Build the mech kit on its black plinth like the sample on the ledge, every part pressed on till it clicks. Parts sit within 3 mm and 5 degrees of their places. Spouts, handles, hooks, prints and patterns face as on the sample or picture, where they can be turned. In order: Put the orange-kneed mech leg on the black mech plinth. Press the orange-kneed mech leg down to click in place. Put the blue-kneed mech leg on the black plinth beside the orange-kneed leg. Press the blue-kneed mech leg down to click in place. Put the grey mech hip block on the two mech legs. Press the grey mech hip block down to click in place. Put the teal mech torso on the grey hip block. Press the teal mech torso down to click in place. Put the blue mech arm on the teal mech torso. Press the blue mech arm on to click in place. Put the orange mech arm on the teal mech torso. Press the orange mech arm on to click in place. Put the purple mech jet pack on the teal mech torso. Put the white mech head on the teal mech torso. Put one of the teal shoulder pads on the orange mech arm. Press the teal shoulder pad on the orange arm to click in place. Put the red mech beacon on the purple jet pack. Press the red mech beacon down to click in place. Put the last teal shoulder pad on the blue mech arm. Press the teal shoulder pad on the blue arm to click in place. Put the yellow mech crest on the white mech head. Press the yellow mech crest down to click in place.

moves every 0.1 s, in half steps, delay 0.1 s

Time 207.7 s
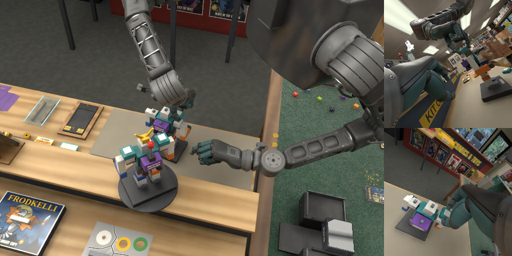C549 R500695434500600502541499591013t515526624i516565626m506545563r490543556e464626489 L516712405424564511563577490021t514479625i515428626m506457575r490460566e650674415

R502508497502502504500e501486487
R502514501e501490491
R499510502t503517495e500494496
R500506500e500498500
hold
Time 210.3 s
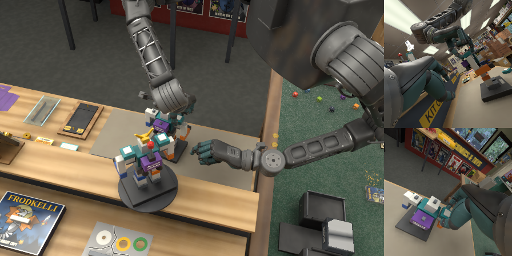C549 R500700434499600503540497592020t516522624i516569626m506545563r490543556e465625486 L516712405424564511563577490021t514479625i515428626m506457575r490460566e650674416

Rt499498500i499504499m500498508r500497507
Rm500500506r500499506
Ri500499500m500501504
R499498497m500501503
R498488499r500501501
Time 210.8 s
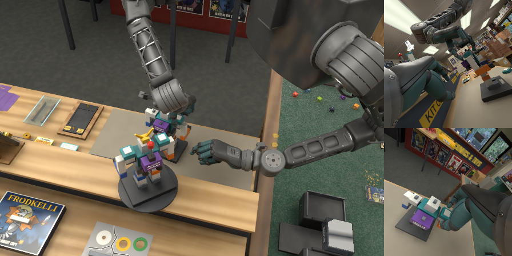C549 R500700434499600503540497592026t515518624i515575625m506543573r490540565e465625486 L516712405424564511563577490021t514479625i516428626m506457575r490460566e650674416

R500476500
R499456502500508500500
R496438500499518497500
R488432497500534496500e490470527
R482442496503548495500e490474536
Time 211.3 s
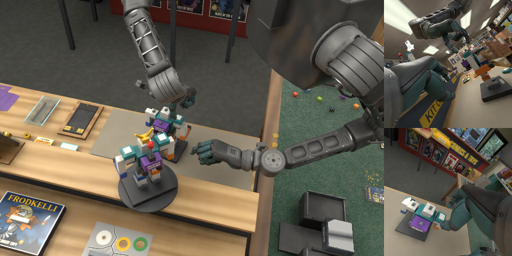C549 R500690434500600503547497588026t515518624i515575625m506543574r490540566e464622488 L516712405424564511563577490021t514479625i516428626m506457575r490460566e650674416

R476472492503554495500
R477506491501554494500
R477538491504550493500
R480554490503544495500
R489550491502534497500e502526513
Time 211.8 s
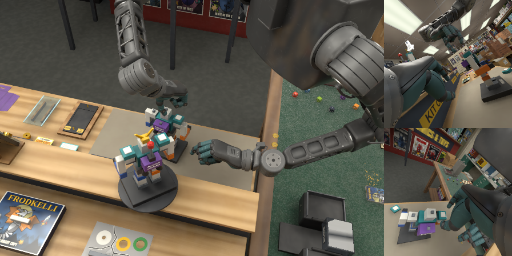C549 R494689432507600505581492558026t515518624i515575625m506543574r490540566e462622496 L516712405424564511563577490021t514479625i515428626m506457575r490460566e650675415

R495536492502524497500e501512510
R498518496501512498500e501506503
hold
hold
hold
R500502500
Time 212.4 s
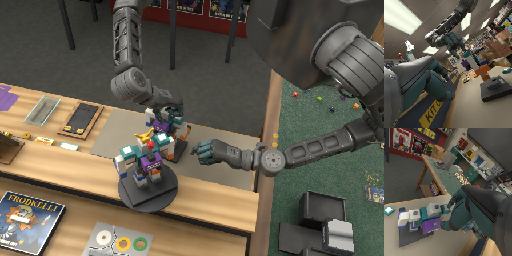C549 R493695431509599505589490545026t515518624i515575625m506543574r490540566e463626498 L516712405424564511563577490021t514479625i515428626m506457575r490460566e650674415

R502504501
R502506501
R500508500
R500510500
R501512503
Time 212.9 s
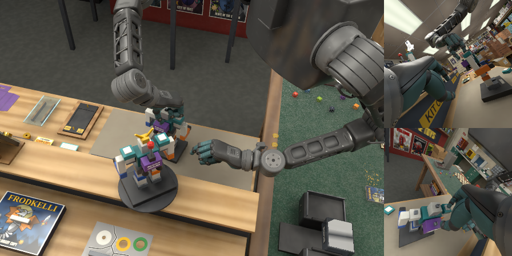C549 R493696431509599505589490545026t515518624i515575625m506543574r490540566e463627498 L516712405424564511563577490021t514479625i515428626m506457575r490460566e650674415

R502518504
R504522505
R504522505
hold
R502520504
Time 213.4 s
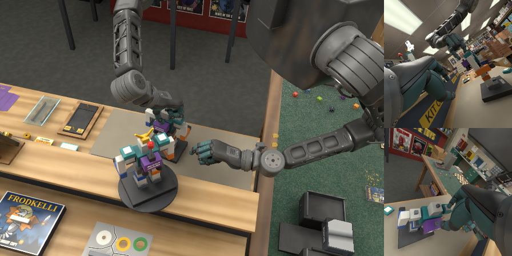C549 R494697431510599505588488545025t515518624i515574625m506543574r490540566e463627498 L516712405424564511563577490021t514479625i515428626m506457575r490460566e650674415

Ri501500501
R502522504
R501526506
R503532507
R502536508
R504540509
R504540509i501500502
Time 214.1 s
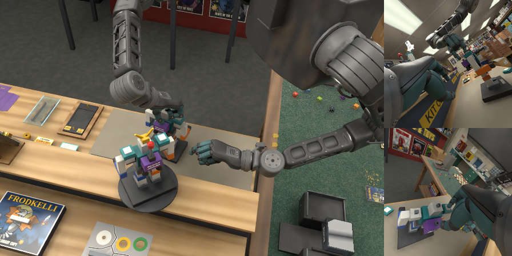C549 R493697431512599506588487545026t515518624i514575624m506543574r490540566e463628498 L515712405424564511563577490021t514479625i515428626m506457575r490460566e650674415

hold
Ri502499502
Ri502499502
hold
R505530508
R506520506
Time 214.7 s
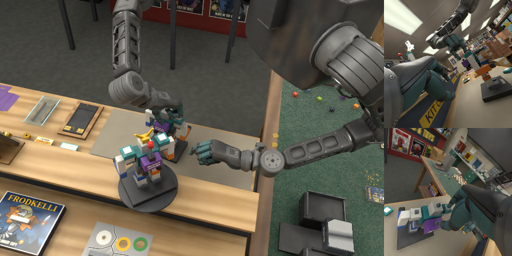C549 R493697431513599506588486545026t515518624i514575625m506543574r490540566e463628498 L515712405424564511563577490021t514479625i515428626m506457575r490460566e650674415

R505506503
R503492502i502500501e497484505
R502480501497500505500e496478507
R500472500i500501500
R498480499i499501499
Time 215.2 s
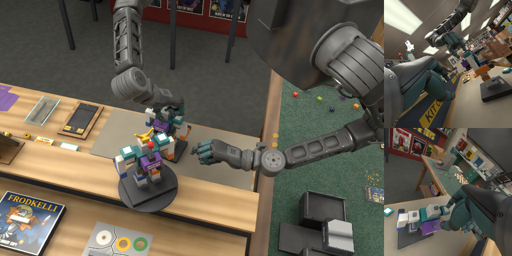C549 R494694431510599505589489545025t515518624i517574627m506543574r490540566e462626498 L516712405424564511563577490021t514479625i515428626m506457575r490460566e650675415

R500492500
Ri499500499
hold
R500498500 L501500498
R500488500 L511502493496510495500e516498440
R502472501 L526504488491522488500
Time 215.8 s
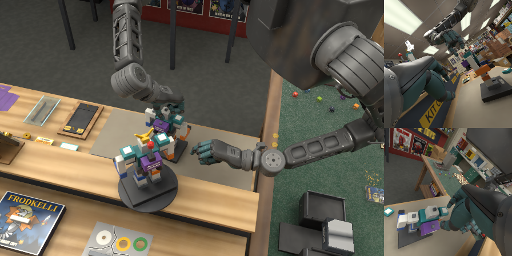C549 R494692431509599505589490545026t515518624i515574625m506543574r490540566e462625499 L516712405424564511563577490021t514479625i515428626m506457575r490460566e650675415

R508450505 L543504477487534480500
R515434521 L556506474484540476500
R527438547e495470546 L566508473481542470500
R540454565e496472563 L571510473479542466500
R539472562 L576510472478540463500
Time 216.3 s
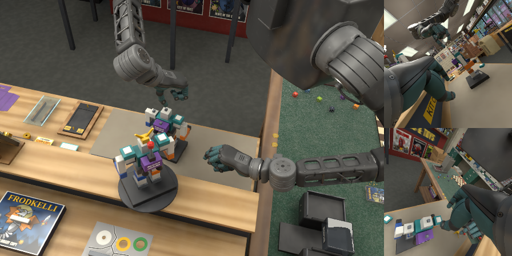C549 R497679436509600504589490545026t515518624i515574625m506543574r490540566e461619505 L528713401442579523569562462021t514479625i515428626m506457575r490460566e657666378

R530482547 L581512472478536463500
R516490524 L586512471475532464500
L590516473473528464500
R500500500 L583524476473524467500e501442461
L569532479476520471500
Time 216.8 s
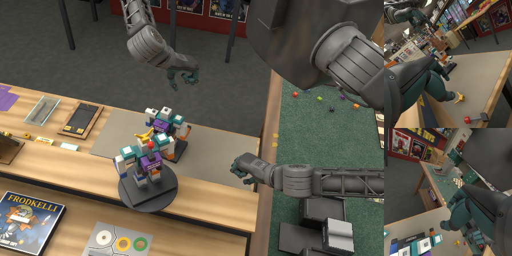C549 R503675446509600504589490545026t515518624i515574625m506543574r490540566e461617515 L551718394478596516567527430021t514479625i515428626m506457575r490460566e658646352

L545540488479516477500
L522542495483510485500
L507528500
L502510501498502496500
hold
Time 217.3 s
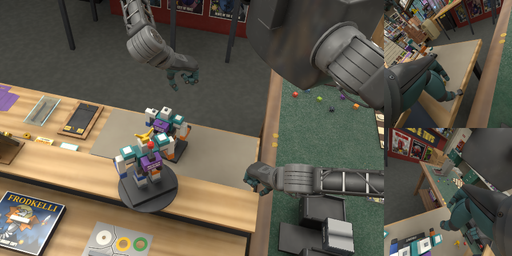C549 R503675446509599505589490545026t515518624i515574625m506543574r490540566e461617514 L563727390496600501560503420021t514479625i515428626m506457575r490460566e656644348

L498500499500500500500
L500500500
hold
hold
L500512500
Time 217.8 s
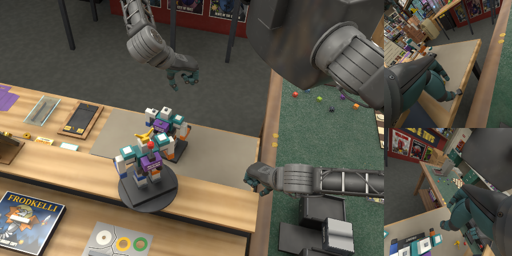C549 R503675446509599505589490545026t515518624i515574625m506543574r490540566e461617514 L563727390497600501560503420021t514479625i515428626m506457575r490460566e656644348

L503526499
L502538497500502500500
L503542495498502499500
L500542496
L501540498
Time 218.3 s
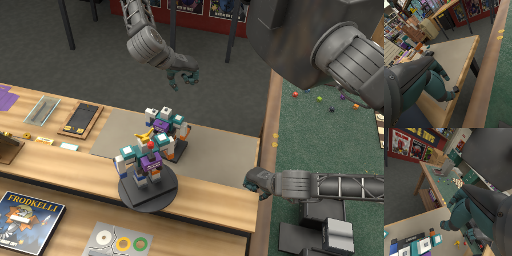C549 R503675446509599505589490545026t515518624i515574625m506543574r490540566e461617514 L563734390497600501559502420021t514479625i515428626m506457575r490460566e654647349

L500532500
L500522500
hold
hold
L500500500
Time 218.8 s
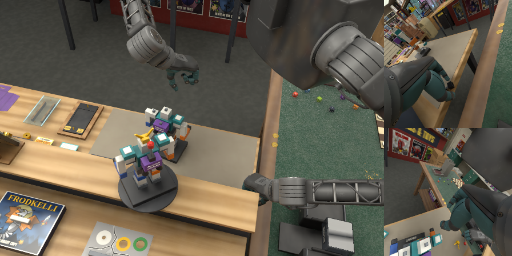C549 R503675446509599505589490545026t515518624i515574625m506543574r490540566e461617514 L563741390497600501559502420021t514479625i515428626m506457575r490460566e653651350

hold
Lt501493500i500506500
hold
Li499506500
Lt500495500i500507500
Lt499496500i500507500
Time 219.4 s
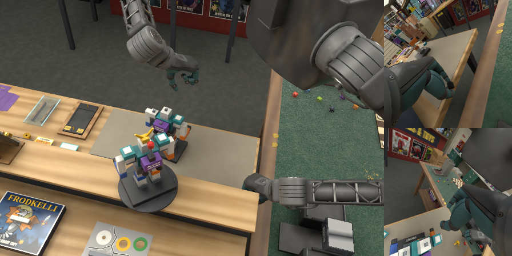C549 R503675446509599505589490545026t515518624i515574625m506543574r490540566e461617514 L563741390497600501559502420011t515472625i515434626m506457575r490460566e653651350

Lt500496500i501507500
Lt500495500i501507500
Lt500499499i500503499
Lt500492498i501509497m500500498r500500499
Lt501486495i502515494m500500497r500500497
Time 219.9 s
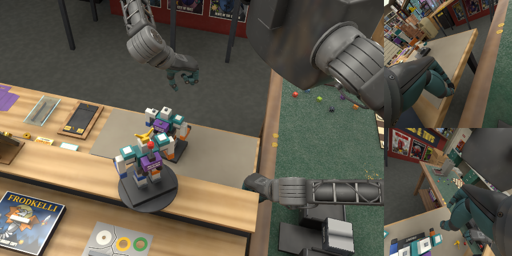C549 R503675446509599505589490545026t515518624i515574625m506543574r490540566e461617514 L563741390497600501559502420005t515469625i516441626m506457575r490460566e653651350

Lt502482494i503517493m500500497
Lm500500497r500500497
Lt502482494i503518493m500500497r500500497
Lm500500497
Lm500500497r500499497
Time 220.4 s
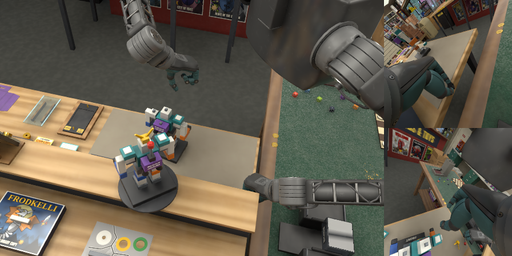C549 R503675446509599505589490545026t515518624i515574625m506543574r490540566e461617514 L563741390497600501559502420003t515468624i516442626m507456570r490459561e653651350

L500498500
L500488500m500500497r500499497
L502474501500502500500
L500460507500510500500m500500497r500499498e498480485
L498454515500522500500e487484475
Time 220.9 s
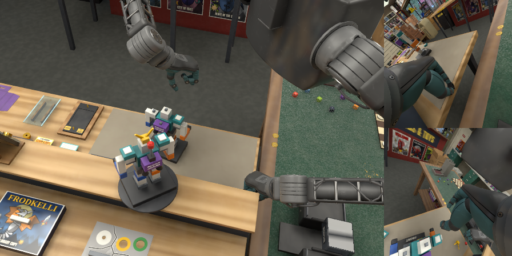C549 R503675446509599505589490545026t515518624i515574625m506543574r490540566e461617514 L563737390497600501558502419003t515467624i516442626m507456566r490458557e654650349

L495464523500540500500e468502468
L494478529499554497500m500499498r500499499
L494488536499560497500
L494494541499560497500
L495496542501560498500
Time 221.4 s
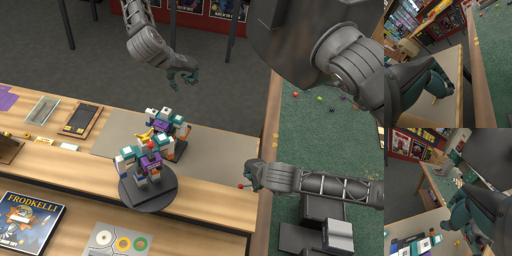C549 R503675446509599505589490545026t515518624i515574625m506543574r490540566e461617514 L562730397498600501520501402004t515467624i516442626m507455563r490457556e645652343

L495496542501560498500
L495498539499560497500
L495498539499560497500
L494496541499560497500
L495496539499560497500
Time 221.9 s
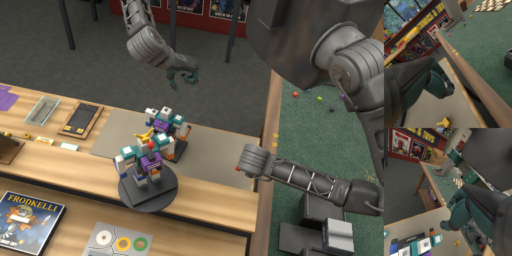C549 R503675446509599505589490545026t515518624i515574625m506543574r490540566e461617514 L561729408499600501466501406004t515467624i516442626m507455563r490457556e630668346

L495496542499560497500
L495498542499560497500
L495500542501560498500e420534523
L495504539501560498500e407518506
L495514530498556499500e403504497
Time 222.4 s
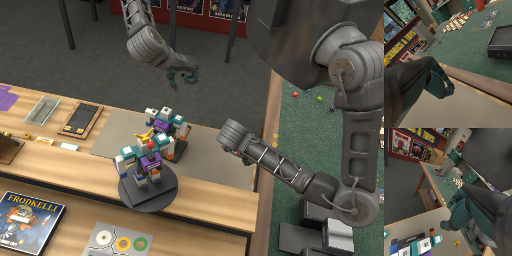C549 R503675446509599505589490545026t515518624i515574625m506543574r490540566e461617514 L560729418501600501422501438004t515467624i516442626m507455563r490457556e611680352

L495524523498548499500e410498494
L499530516501538498500e430494495
L500530507501526498500e449492494
L502518501500514500500e473494498
L500506500500504500500e491498499
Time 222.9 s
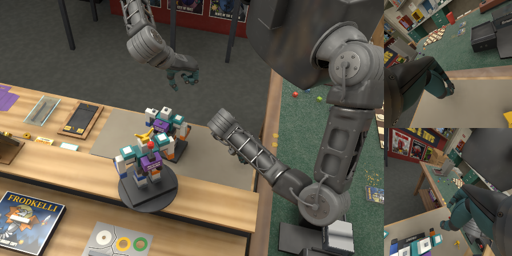C549 R503675446509599505589490545026t515518624i515574625m506543574r490540566e461617514 L559735423501600499405501469004t515467624i516442626m507455563r490457556e590680351

hold
L500500500
L500502500
L497510501
L494516501499500502500
L494520501
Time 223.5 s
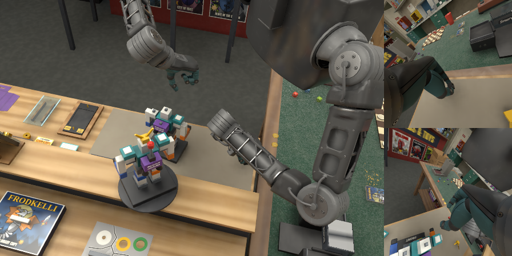C549 R503675446509599505589490545026t515518624i515574625m506543574r490540566e461617514 L559736423501600499405501470004t515467624i516442626m507455563r490457556e589680351

L496520500
L498516499
L498512499
L500508500
L500508500
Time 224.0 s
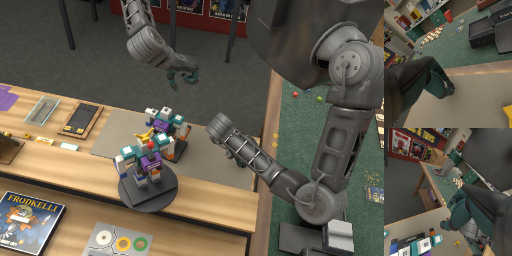C549 R503675446509599505589490545026t515518624i515574625m506543574r490540566e461617514 L558740423501600499405500470004t515467624i516442626m507455563r490457556e588680352

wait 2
Lt501492498i501509497
L498508499t499500500i500501500
Lt500502500i500498500
Lt500504500i499496500
Lt500510500i499488500m500500502r500501502
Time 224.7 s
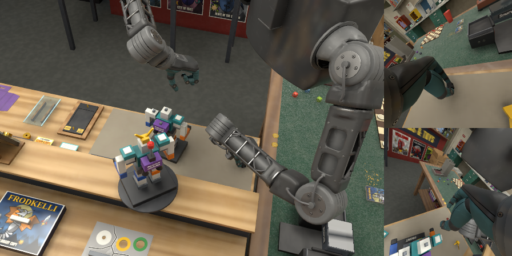C549 R503675446509599505589490545026t515518624i515574625m506543574r490540566e461617514 L558741423501600499405500470006t515469624i516441626m507455563r490457556e588681352

Lt500511500i499486500m500503504r500501505
Li499485500m500501507r500501505
Lt500506500i499488499m500500504r500501505
Rt500502500i500497500 L500494500t501504500i500492500m499499506r500501505
Rt500508499i500492499m500500498r500500499 L500480500t500500501i500499500m499500505r500502505
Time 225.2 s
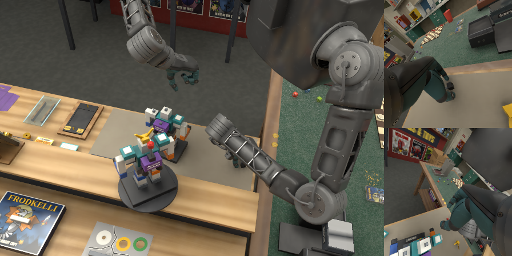C549 R503675446509599505589490545025t515518624i515574625m506543574r490540566e461617514 L558741423501600499405500470024t515479624i515425625m507456569r490458562e588681352

Rt500503500i500497500m499500500r500500501 L494456499499496502500t501492499i501506500r500501502
Rt501509499i501492499m500500498r500500499 L488428497496490502500t501484497i502514498m500500498r500500498e485482479
Rt500498501i500503501m500500501r500500501 L474410496492480505500t500498500i500503501m500500501r500500501e469472471
L462400493488466509500t500501501i500500501r500500501e457460464
R507510497496502500500 L453398492484456511500t500496500i500504500m500499500r500500499e454458464
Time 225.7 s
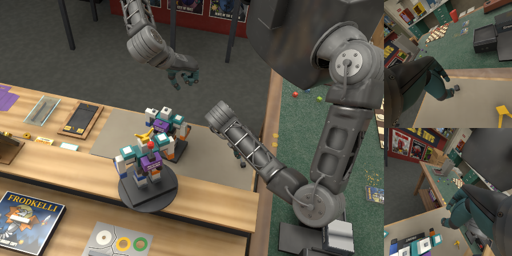C549 R503675446509599505589490545017t515525624i516569625m506543573r490540566e461617514 L554725422498600495408496460013t516472623i516431625m506457573r490460565e585677348

R520524494486504496500 L450394490484454511500t499503501i499500500m500499501r500500501e449454468
R537544493476506492500 L447392491488454509500e453460478
R552562492469508493500 L445392490489454510500e450450474
R566576492464510490500 L444394489490454508500t500503500e448448477
R572582490461510490500 L442394487492454509500
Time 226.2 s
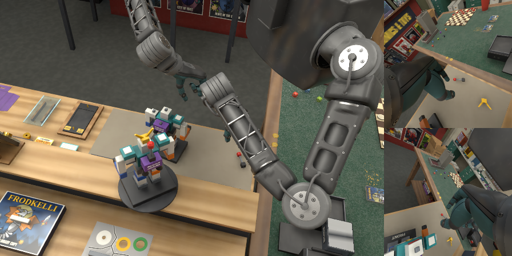C549 R512685443513598486591493542021t515522625i515572626m506543574r490540566e462622519 L541697419493598480433481428018t515476625i515430625m506456574r490460566e573666340

R575584493461510490500 L440394491495454508500
R578586496461510490500e524560541 L441396489496452510500e457440483
R578588499461510490500e528560538 L439398488499450509500e460432477
R578590499464508490500e531564533 L437400487501450510500
R581590503466508491500e535568527 L435404490504450509500
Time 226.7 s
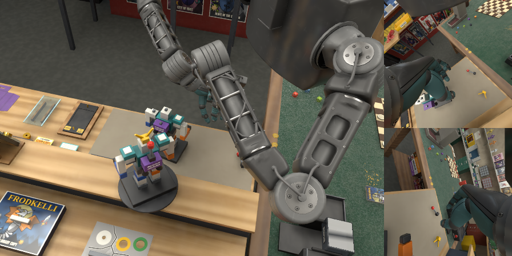C549 R532707440519586453594498535021t515522625i515572626m506543574r490540566e467638529 L526670415495597474471474408019t515477624i515430625m506456574r490460566e561651336

R581592506468508492500e539568524 L435406490506450509500
R575588500469508493500e542568516 L434408489509450508500
R569580491472508492500e540566504 L432410488511450509500
R552566481475506494500 L430414487514450508500
R534546472483504497500 L429416489519450507500
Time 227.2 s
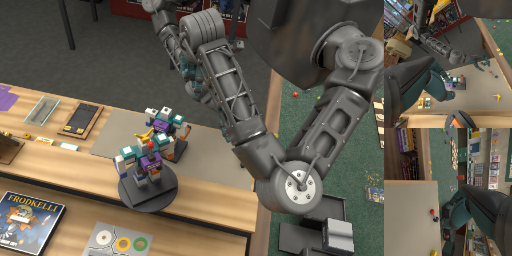C549 R552728439521569430596499528021t515522625i515572626m506543574r490540566e477656534 L509646413499598480516481403019t515477624i515430625m506456574r490460566e554640335

R516526475489504498500 L432418488520454505500
R504512486 L438422490520460505500
L449432492518470504500
L463444496514478504500
R500498500 L477464495508488503500
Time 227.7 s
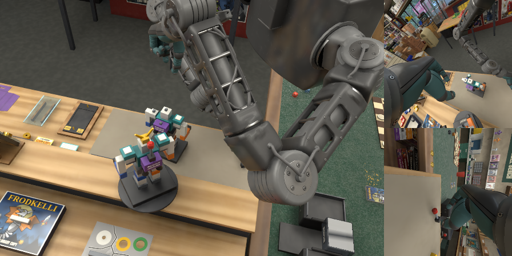C549 R555733434520563425596500526021t515522625i515572626m506543574r490540566e481663531 L493626411500600497549498413019t515477624i515430625m506456574r490460566e549632335

L491484499
hold
L502500501500500500500
hold
hold
R505508489
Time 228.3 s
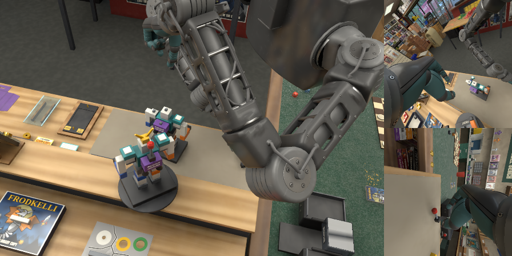C549 R555733434520563425596500526021t515522625i515572626m506543574r490540566e481663531 L491623411499600500553500415019t515477624i515430625m506456574r490460566e548630336

R508516476
R512524465500502500500
R510526464502504501500
R511526467
R507524469
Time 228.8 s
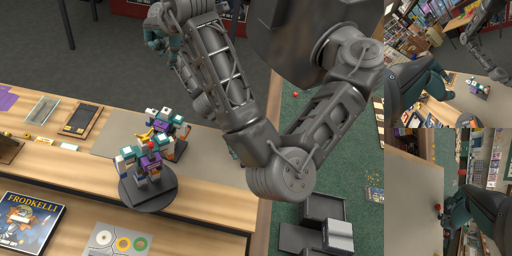C549 R557738428519564426597500525021t515522625i515572626m506543574r490540566e483667525 L491623411499600500553500415019t515477624i515430625m506456574r490460566e548630336

R506520475
R503514483
R501508494
hold
hold
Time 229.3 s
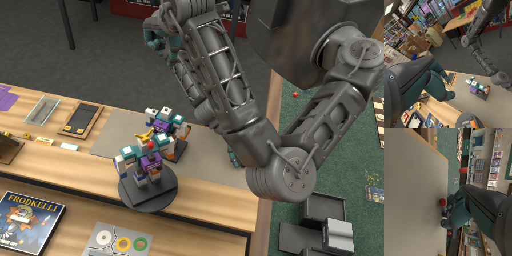C549 R559742423519564426597500525021t515522625i515572626m506543574r490540566e485671520 L491623411499600500553500415019t515477624i515430625m506456574r490460566e548630336

R500500500
Rt500506500i500493500
hold
Rt500506500i500493500
Rt500505500i500493500
Rt500505500i500493500
